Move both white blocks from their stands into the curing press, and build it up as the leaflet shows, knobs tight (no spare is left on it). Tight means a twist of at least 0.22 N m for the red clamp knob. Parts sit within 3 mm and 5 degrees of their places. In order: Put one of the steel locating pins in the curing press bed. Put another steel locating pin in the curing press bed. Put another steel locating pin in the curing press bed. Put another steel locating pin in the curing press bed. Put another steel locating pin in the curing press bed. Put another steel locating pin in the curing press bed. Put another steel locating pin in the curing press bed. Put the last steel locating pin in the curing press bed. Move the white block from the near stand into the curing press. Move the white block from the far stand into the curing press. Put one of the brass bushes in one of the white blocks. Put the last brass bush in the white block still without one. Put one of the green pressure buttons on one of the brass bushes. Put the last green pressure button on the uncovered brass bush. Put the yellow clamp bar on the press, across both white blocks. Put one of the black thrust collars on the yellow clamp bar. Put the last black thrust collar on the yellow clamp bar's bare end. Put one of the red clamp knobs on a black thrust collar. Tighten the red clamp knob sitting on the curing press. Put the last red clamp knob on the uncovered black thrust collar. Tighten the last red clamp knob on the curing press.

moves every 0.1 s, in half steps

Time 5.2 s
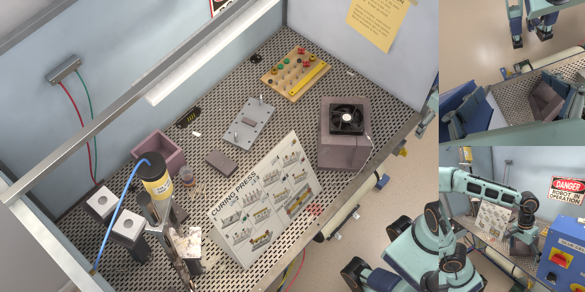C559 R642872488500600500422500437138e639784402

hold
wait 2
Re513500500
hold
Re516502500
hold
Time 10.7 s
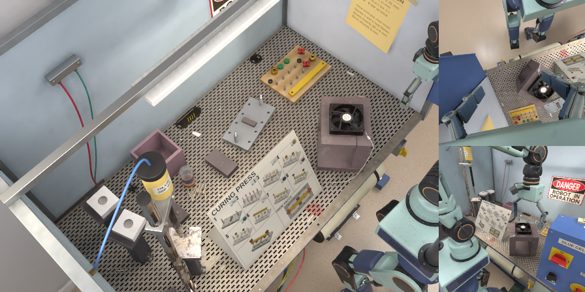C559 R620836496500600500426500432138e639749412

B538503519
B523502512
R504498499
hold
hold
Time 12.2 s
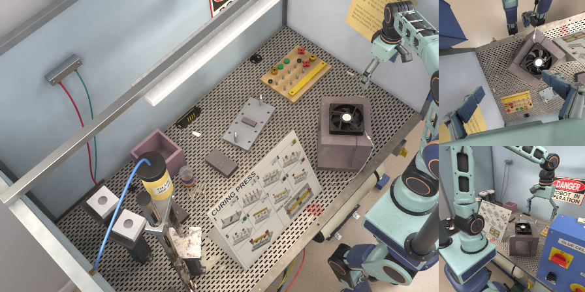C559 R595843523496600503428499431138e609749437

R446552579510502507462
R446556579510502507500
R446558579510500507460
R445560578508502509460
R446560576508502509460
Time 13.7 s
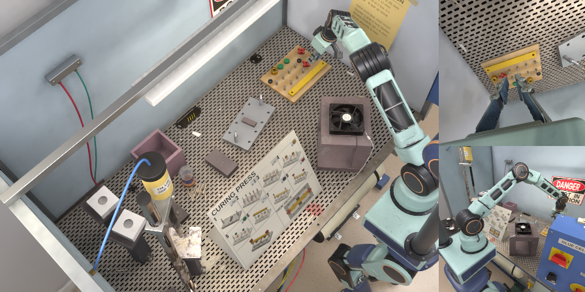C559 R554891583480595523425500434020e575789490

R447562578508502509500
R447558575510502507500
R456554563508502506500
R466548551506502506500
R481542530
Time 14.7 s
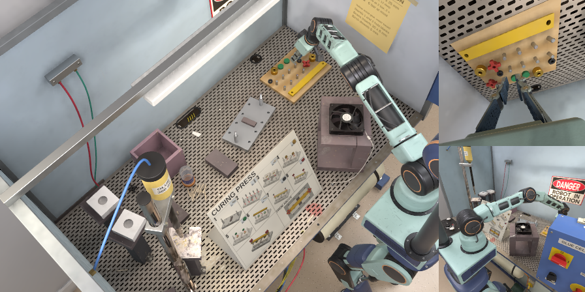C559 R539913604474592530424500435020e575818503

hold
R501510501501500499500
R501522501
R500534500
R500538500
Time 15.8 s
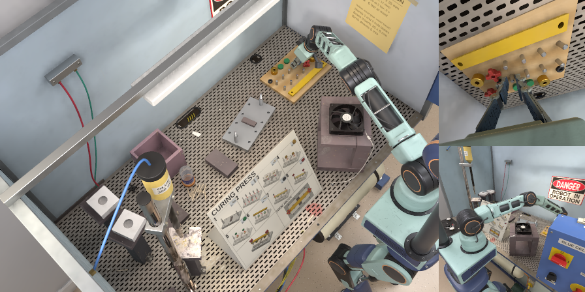C559 R539923604475592530424501435020e575824504

hold
hold
hold
hold
hold
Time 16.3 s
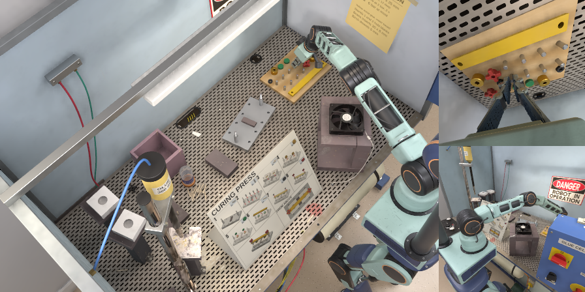C559 R539923604475592530424501435009e575824504

hold
hold
R500492500
R500482500
R500472500
R500466500
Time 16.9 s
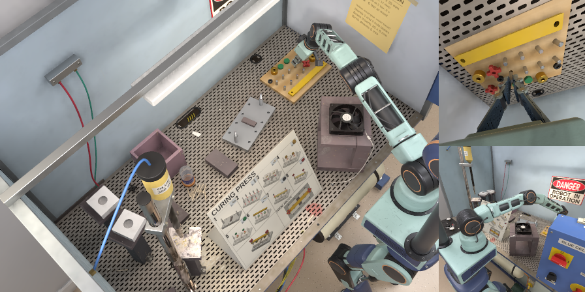C559 R539919604475592530424501435008e575822504

R500468500e493482490
R500476500
R497486500
hold
hold
hold
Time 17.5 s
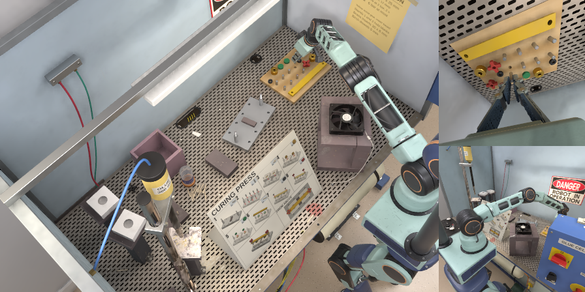C559 R539914604475592530424501435008e573819503

R490490490500498500500
R476476479
R452466463501494499500
R432466449501492499500
R418470440500490500500
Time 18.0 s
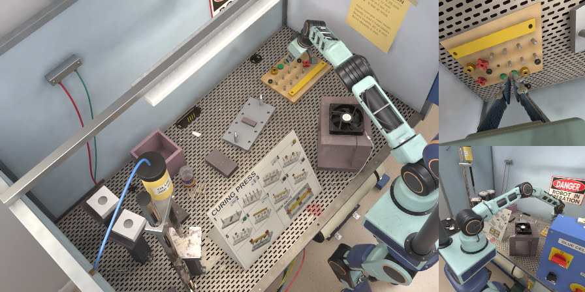C559 R530908597474592530427501432008e568811497

R414474433497488500500
R418482429497488500500
R418486423500488500500
R421490420500488500500e462474450
R424494418500486500500e463478452
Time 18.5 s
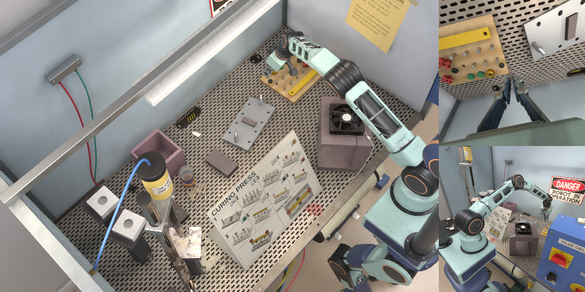C559 R507903577471592527435501424008e558802485

R428500416497486500500
R430504412497488500500
R433508409500488500500
R437510411500488500500
R438514409497488500500
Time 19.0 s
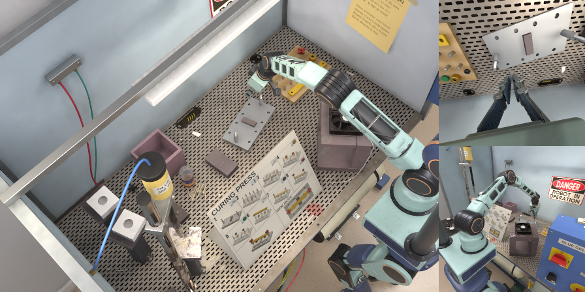C559 R487905553467592522444500417008e550797472

R440520413497488500500
R447528426500490500500
R459536447500494500500e473518473
R477538474
R493536493
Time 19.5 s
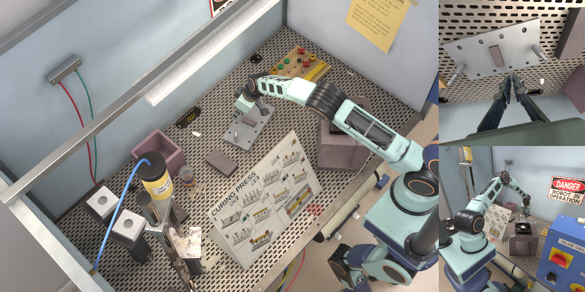C559 R475913536467592519450500413008e544800465

R500520500
R500506500
hold
hold
hold
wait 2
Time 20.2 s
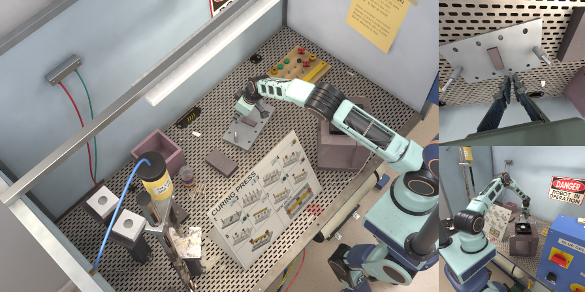C559 R475916536466592519450500413008e544801466

R501510501503500500500
R501520501
R501522499
R501518501
R500520500
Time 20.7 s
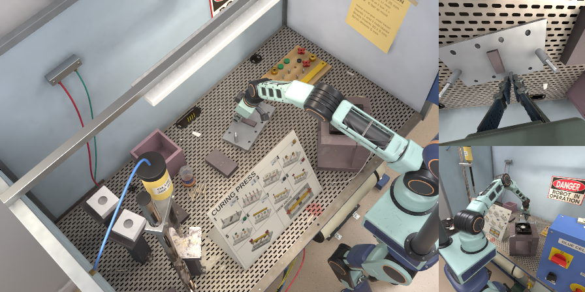C559 R475919536466592520450501413008e543803467

R500522500501500499500
R500514500
hold
hold
R501502501500500500515
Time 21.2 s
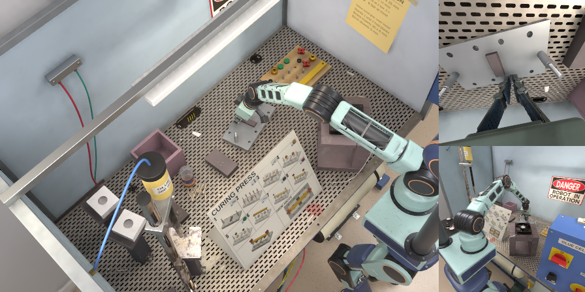C559 R475922536466592521451502413008e542805467

R501502501500500500508
hold
hold
R499500499
hold
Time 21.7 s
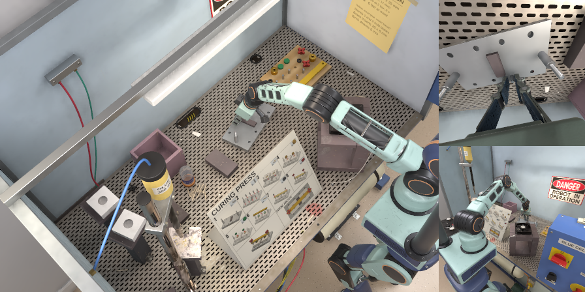C559 R475923536466592521451502413017e542805467

hold
hold
R500484500
R501466501
R511454511499502499500
R525450523496506496500
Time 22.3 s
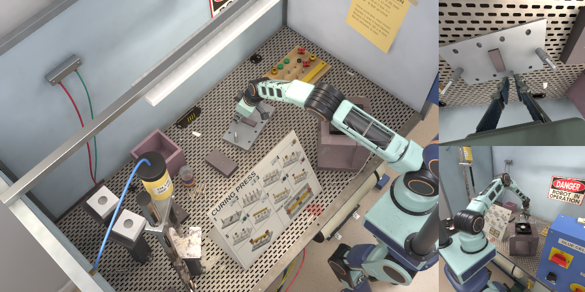C559 R476917537467592521450501413017e544802466

R541442538496510493500
R555436550494512491504
R566442558493514490500
R575454564493516490500
R577468567492516489500e515508530
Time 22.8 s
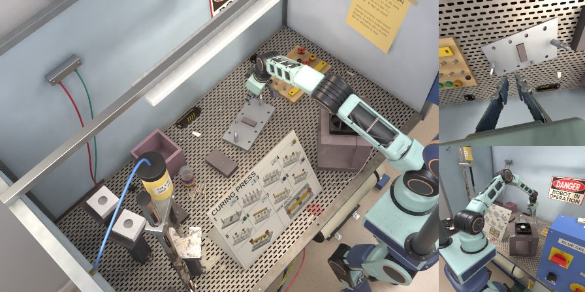C559 R490902549475595519441501419021e549796470

R580480567492516489500
R585500565490516487500
R586516564489516489500
R585528563490516490500
R579536557492516491500
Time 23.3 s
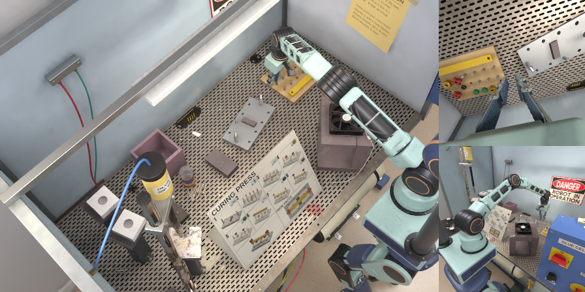C559 R513901567488598513430501429021e555804483

R563544547493512493500
R544546533496508496500
R523544517497504497500
R506534506
R500520500
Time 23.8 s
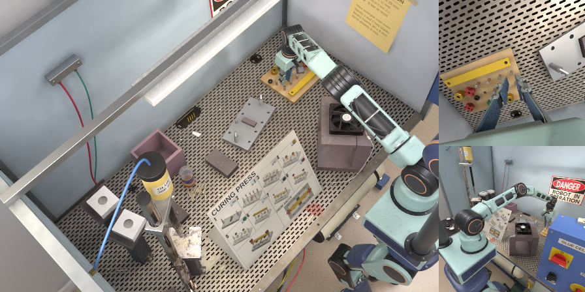C559 R525913576494600508424500435021e559816492

R500506500
hold
hold
hold
R500510500
R500520500
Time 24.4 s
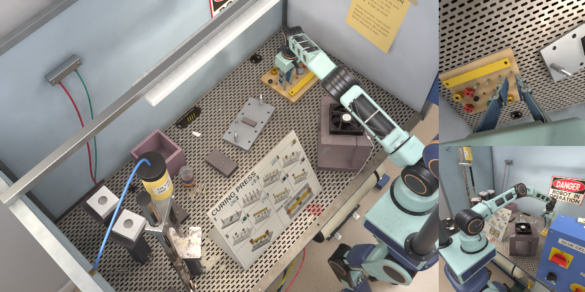C559 R525915576494599508424501435021e559817492

R500532500
R499536501503500500500
R499534501
R500522500
R501510501
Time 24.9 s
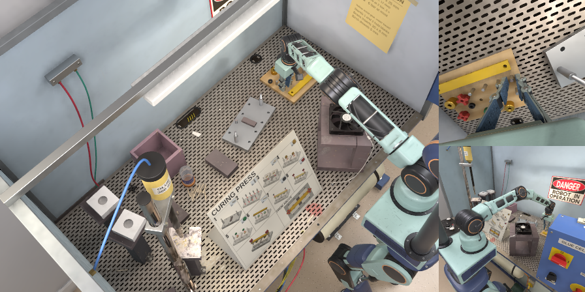C559 R525923576494599509424501435021e558821493

R500504500
hold
R500500500499500501479
hold
R500500500500500500500
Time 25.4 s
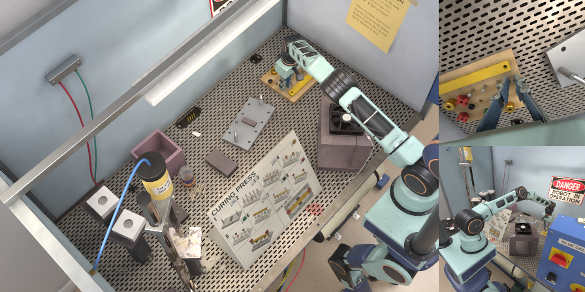C559 R525923576493599509424501435012e559821493

hold
R500500500
hold
hold
hold
R500490500
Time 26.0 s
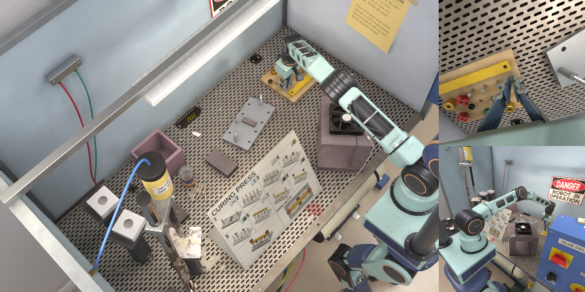C559 R525923576493599509424501435008e558821493

R500482500
R500472500e494488491
R500468500
R499468499
R501476499
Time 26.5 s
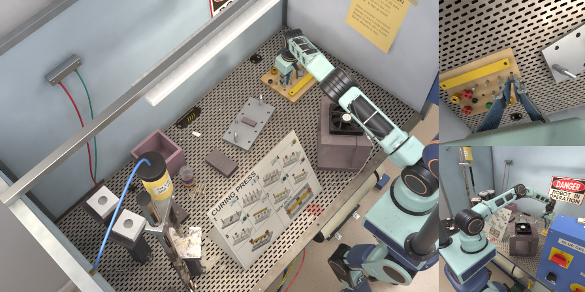C559 R525916576493599509424501435008e558817492

R500488500
hold
hold
hold
R493498487
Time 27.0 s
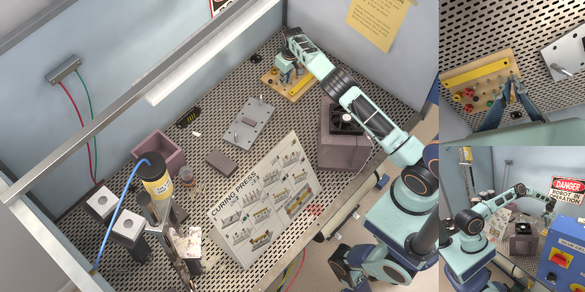C559 R525915576493599509424501435008e558817491

R483494472500498500500
R468490450500496500500
R458490432499496499500
R451488419500494497500
R448488416500492500500
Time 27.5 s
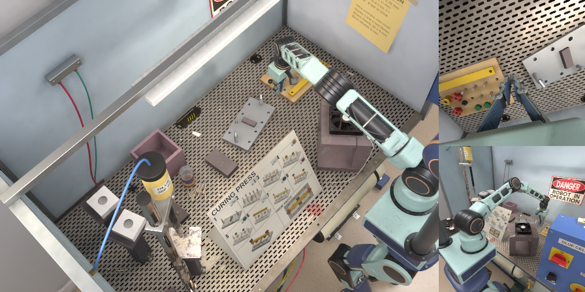C559 R516912562493599509426501432008e551807481

R447486412500492500500
R449488415499494499500
R449488415499494499500e475476440
R448490416499492499500e476480442
R448492414499492499500e479482445
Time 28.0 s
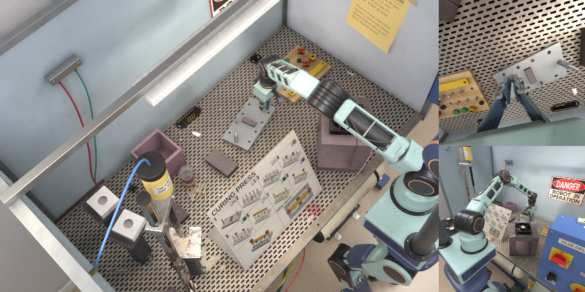C559 R502909538493599509431501427008e545798464

R447494412499492499500e482484445
R448500414500492500500e483488446
R449504418499494501500e485494450
R461516435497496500500
R473526456
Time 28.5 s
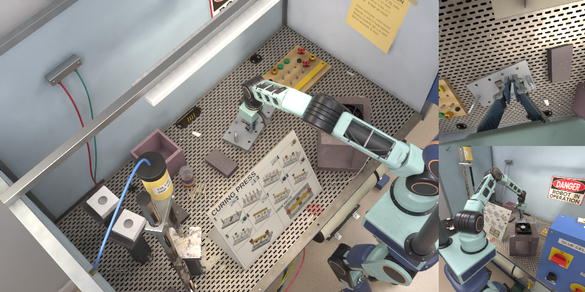C559 R488910516493599508436501423008e540796451

R486532477499498501500
R496528493
R501518501
hold
hold
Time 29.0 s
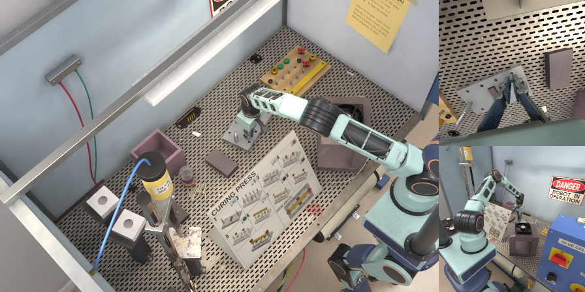C559 R487916513492599507436500423008e538799451

hold
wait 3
R500510500
R497520500
R497522500
R500518500
